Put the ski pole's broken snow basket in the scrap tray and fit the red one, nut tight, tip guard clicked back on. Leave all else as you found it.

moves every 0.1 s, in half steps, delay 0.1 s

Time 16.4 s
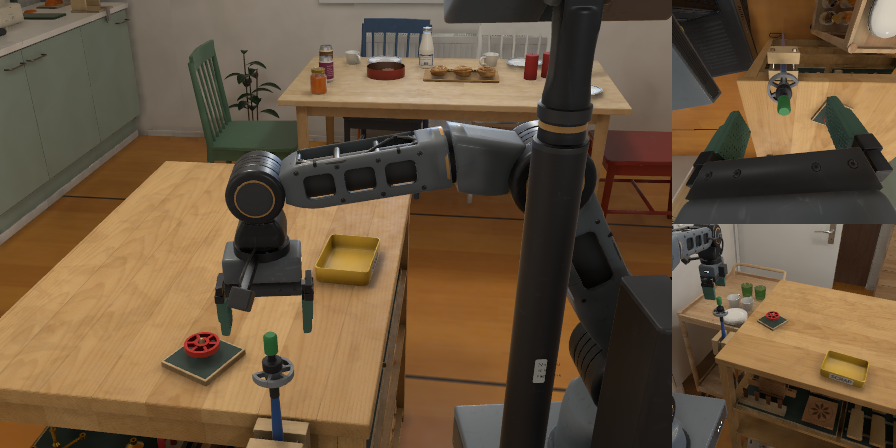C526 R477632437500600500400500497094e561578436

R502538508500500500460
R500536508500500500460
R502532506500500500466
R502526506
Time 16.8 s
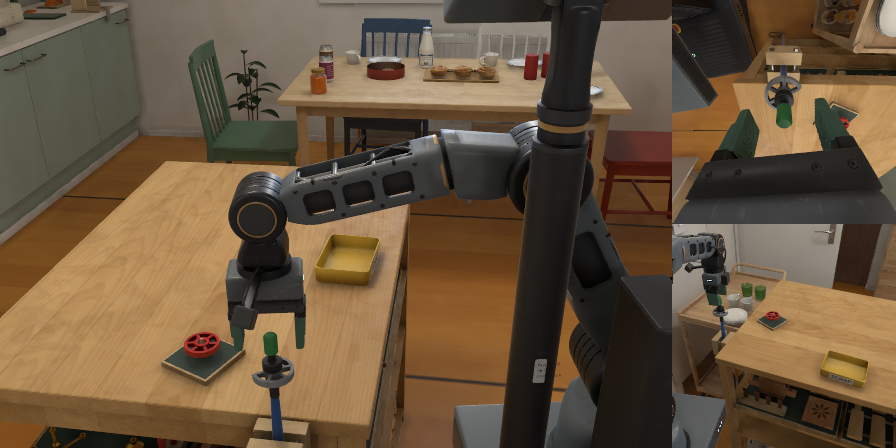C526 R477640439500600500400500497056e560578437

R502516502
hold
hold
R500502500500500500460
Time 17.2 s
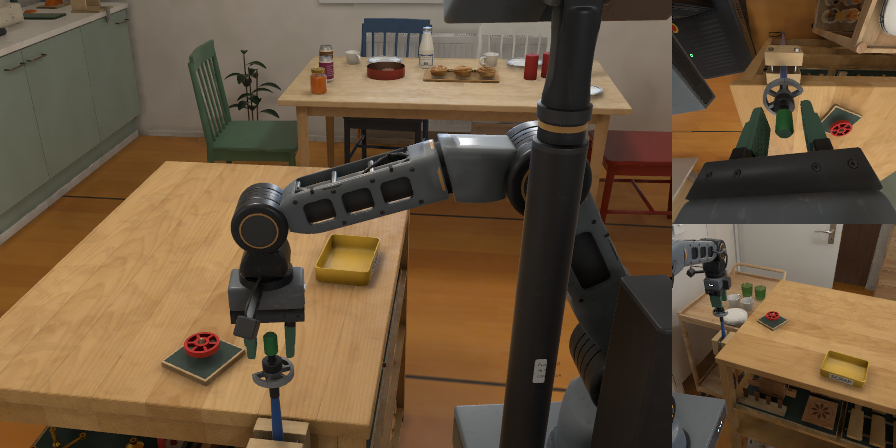C526 R477642439500600500400500497040e560578437

hold
hold
hold
hold
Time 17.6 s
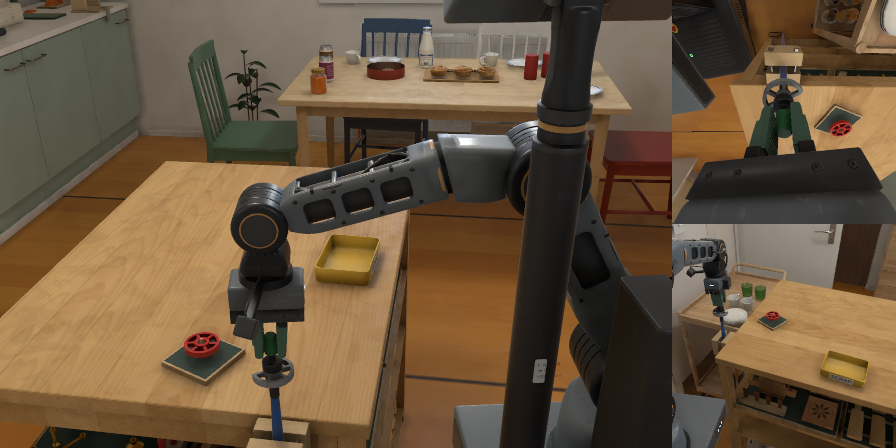C526 R477641439500600500400500497018e560578437

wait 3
R500494500
R500482500
R500462500
R502454502500502502500
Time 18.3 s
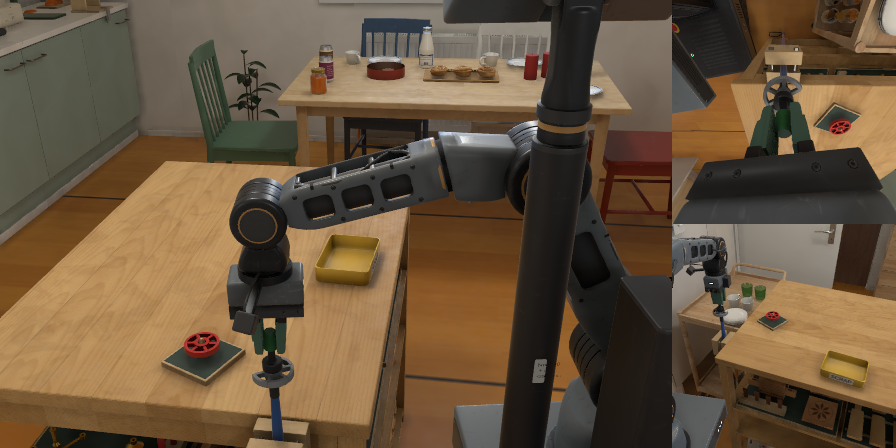C526 R477637439500600500400500497018e561578437

R507454522500510500500
R514460547500520500500
R520480575500534500500
R526498593500542500500
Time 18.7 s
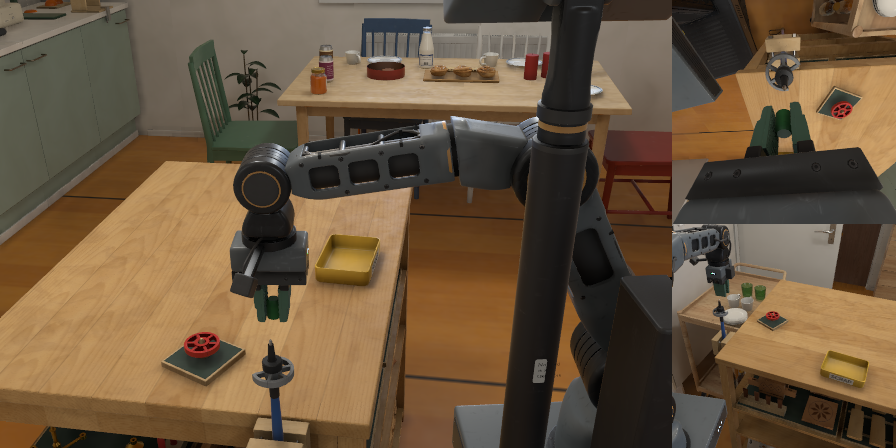C526 R479629448500600500401500511018e564577439

R527514601500546500500
R527524599500548500500
R526540593500550500500
R524556587500550500500
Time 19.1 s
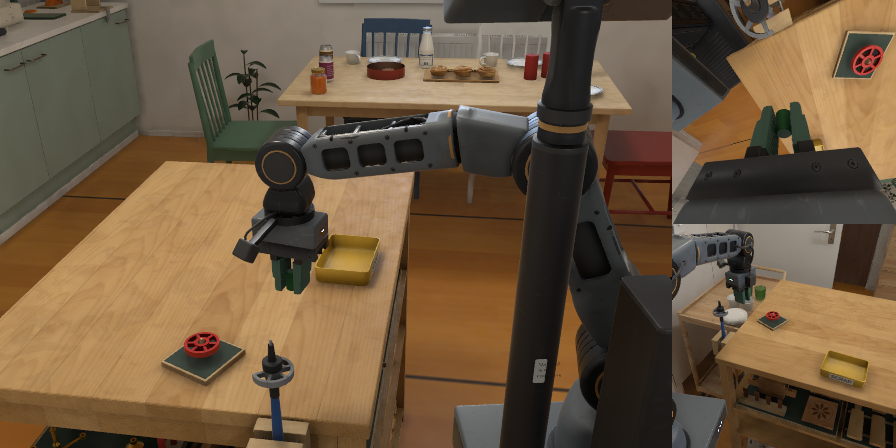C526 R485634469500600499410500545018e566576445

R520572579502550500500
R519582571502548500500
R517586565500548500500
R515586563500546500500
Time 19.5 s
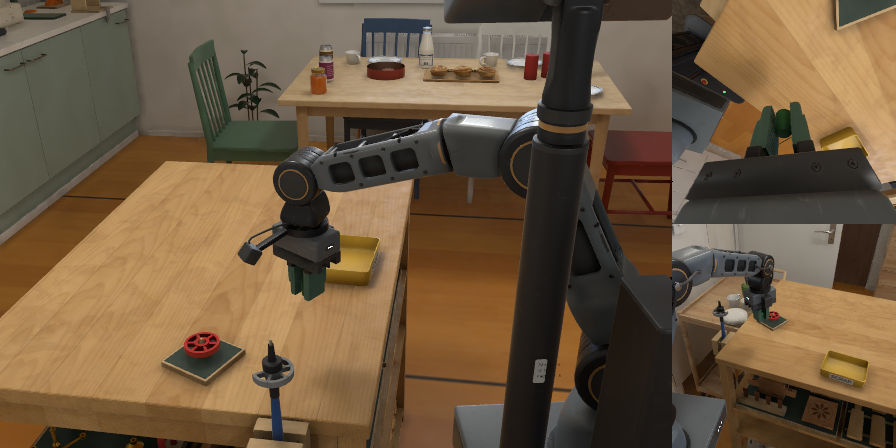C526 R489651486500600499435500576018e563578450

R515588563500546500500
R515588557500544500500
R512584543502532500500
R507576526502518500500
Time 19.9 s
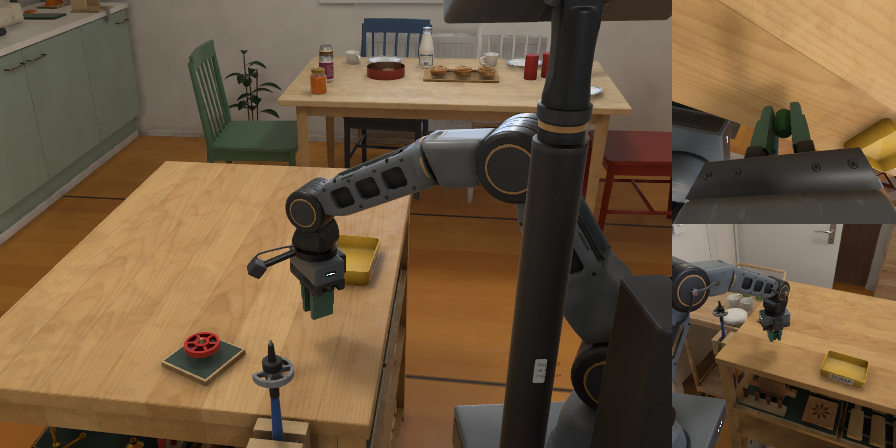C526 R492669496500600500457500590018e558583457

R502558510
R500542502
R500522498500500500500
hold
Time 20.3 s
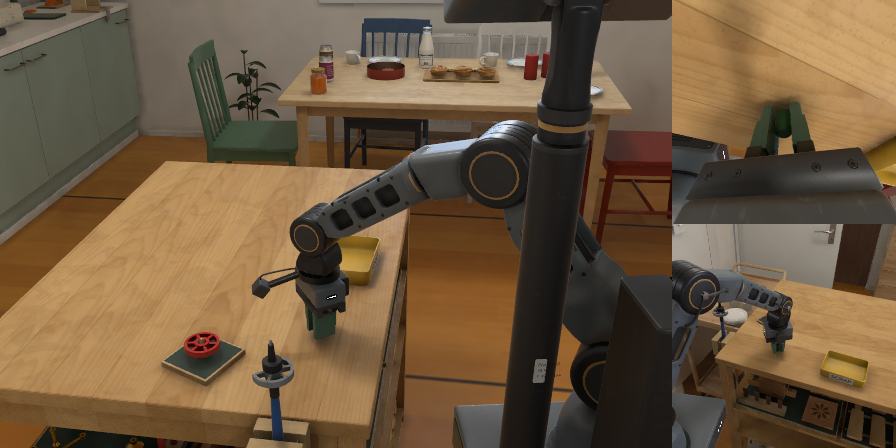C526 R492676497500600500459500591018e555585460

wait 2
R500502500
R500504500
R500510500
R500514500
R500514500
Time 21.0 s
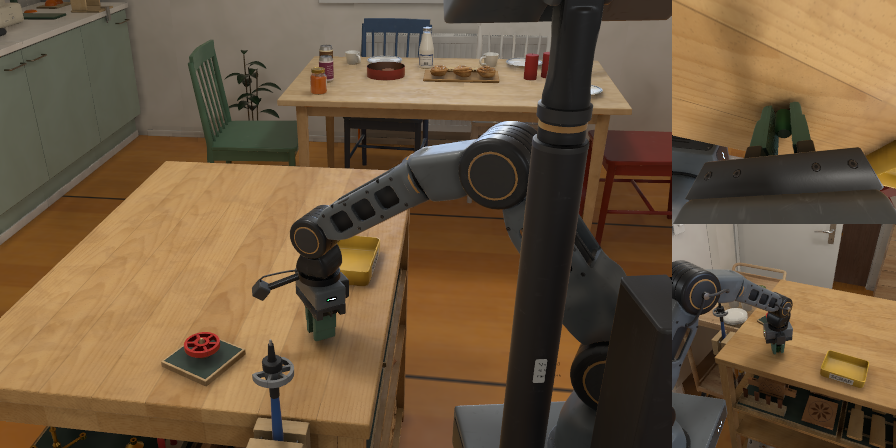C526 R492677497500600500459500591018e555586460

R500514500
R500514500
R500502500
hold
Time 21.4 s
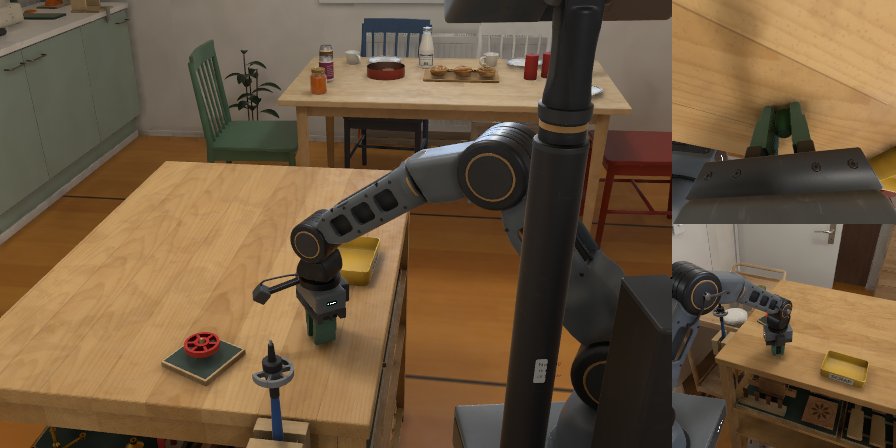C526 R492678497500600500459500591018e555586460

hold
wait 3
R498502500500500500522
hold
hold
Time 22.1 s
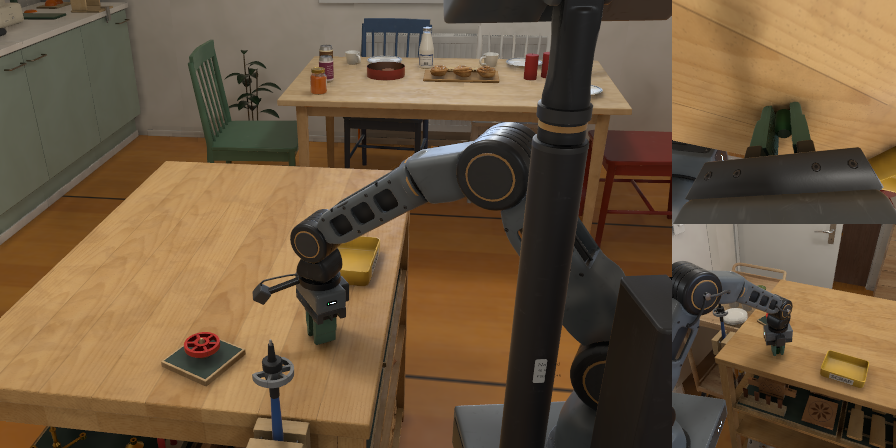C526 R492678497500600500459500591018e554586460

hold
hold
hold
hold
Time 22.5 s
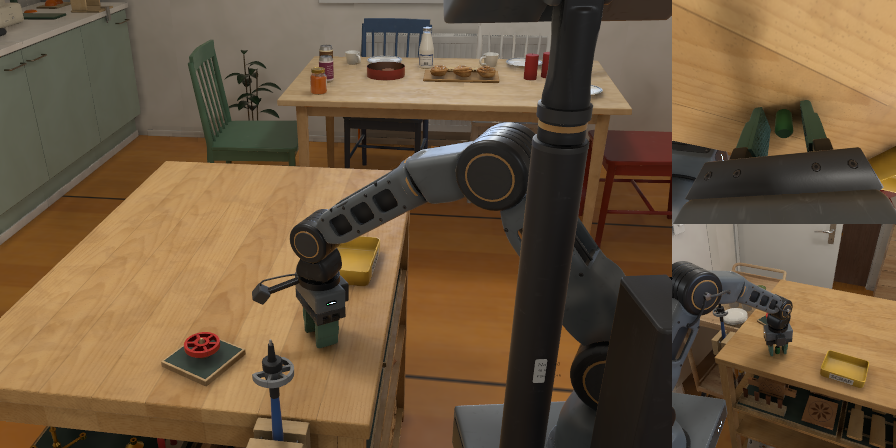C526 R492678497500600500459500591040e554586460

R500486498
R500464498500500500506
R497436488
R493416476500502500500
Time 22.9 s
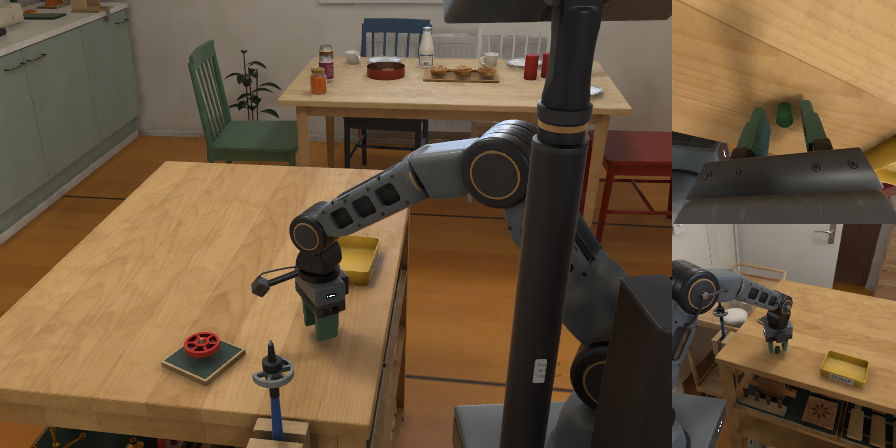C526 R492668496500600500459500591040e557584458

R490406455500504500500
R485408441500504500500
R483412433500504500500
R481412431500506500500
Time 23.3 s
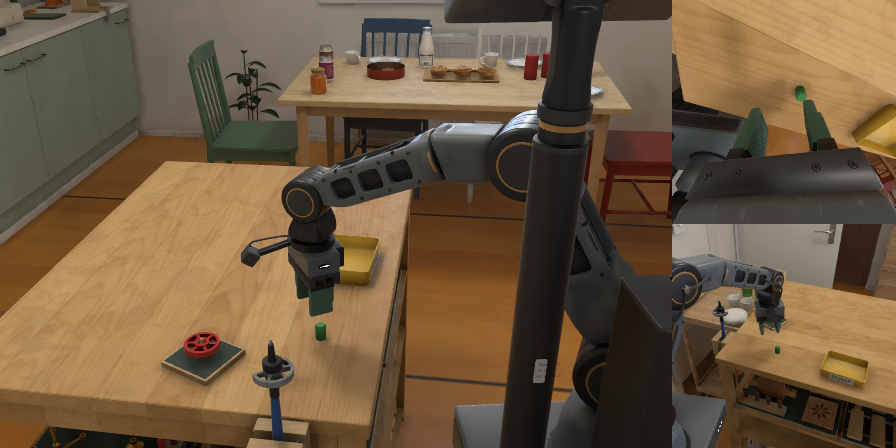C526 R489649484500600501462499593046e563579451

R481414427498506500500
R480422425498506500500
R476434415
R474450405500504500500
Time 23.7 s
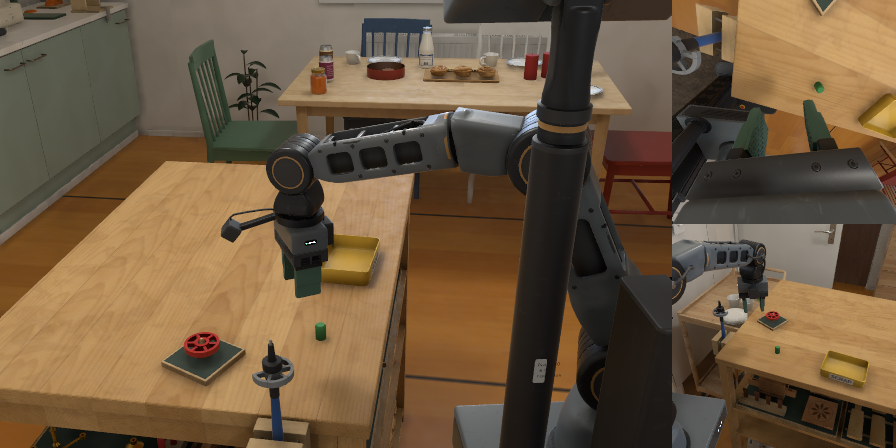C526 R485634470500600500465500594046e566576445

R473470397500506500500
R471486393
R471504397498504500500
R474520407498504500500
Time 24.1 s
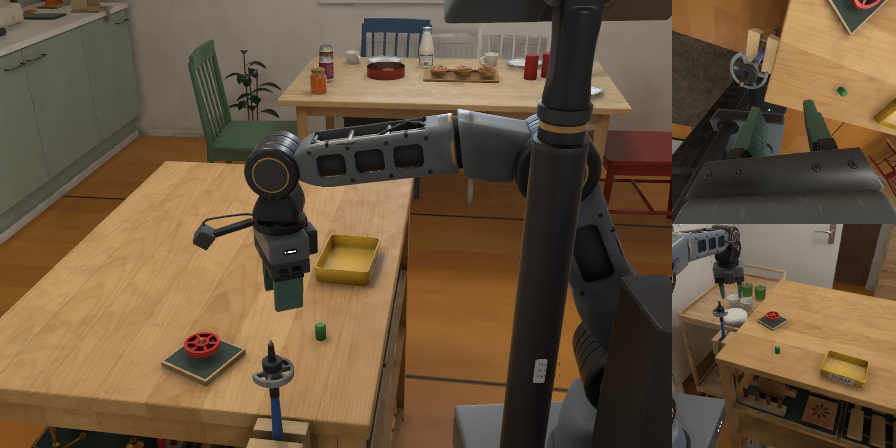C526 R479630446500600501469499595046e564577439

R483544437
R491564470498502500500
R496570492
R498562500
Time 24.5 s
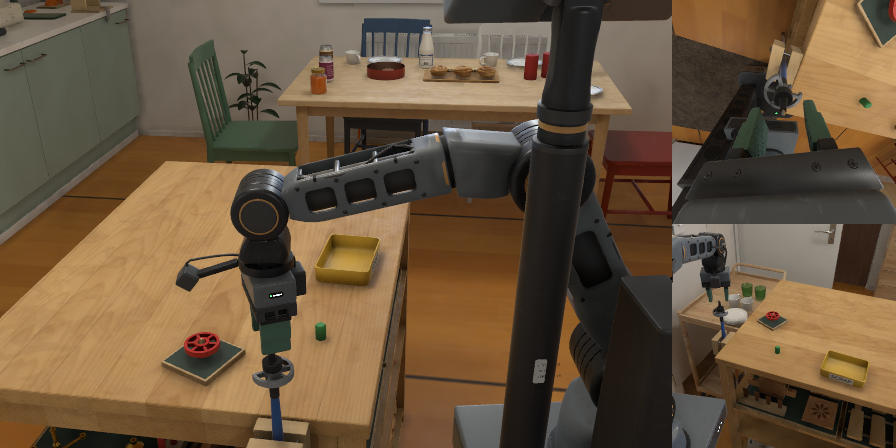C526 R477642439500600500470500595046e561578437

R500550500
R500540500
R500526500
hold
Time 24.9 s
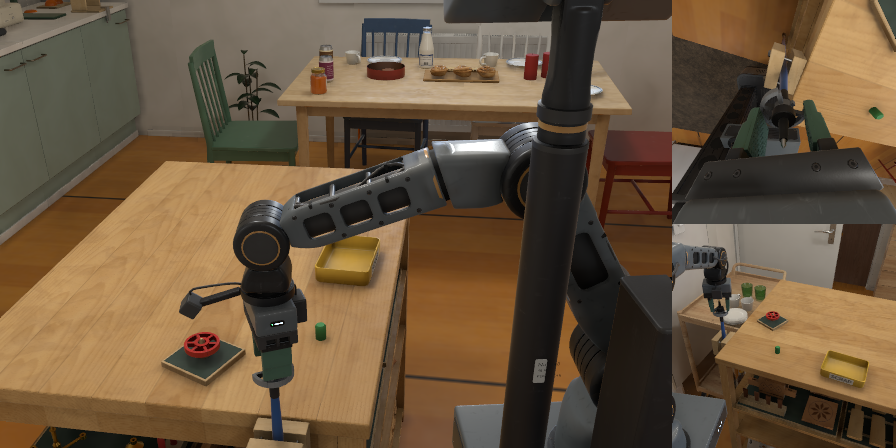C526 R477648439500600500470500595046e559579437

hold
R500502500500500500460
R500502500500500500460
R500502500500500500460
R500502500500500500460
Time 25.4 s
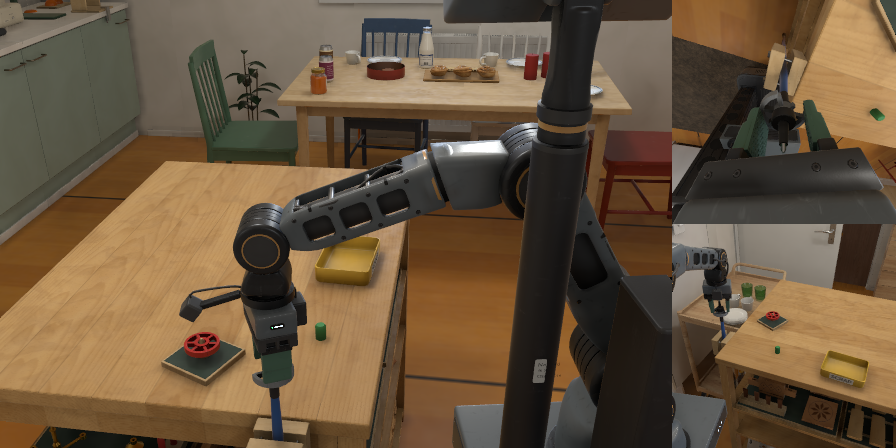C526 R477649439500600500470500595034e559579437

R500502500500500500466
hold
hold
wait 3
R500502500502454500500
